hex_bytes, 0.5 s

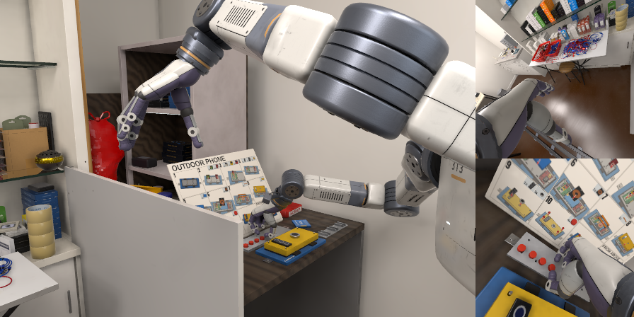R 77 479 1148, 0 100 0, -73 0 68, 11, tips 17 28 107, 18 63 108, 7 44 66, -10 42 59, -21 40 54. L -128 87 623, 0 100 0, 100 0 1, 96, tips 15 12 123, 21 -106 124, 4 -106 125, -13 -107 122, -28 -104 102. Base. Camera 1311, 0 18 98, 100 1 0

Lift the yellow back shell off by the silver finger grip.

6B4464654800800800BD88047E47F67F483A7F180080184B7F48128327FC7FF833800800800800800800000800800800800800800800800800800800800800800800800800800
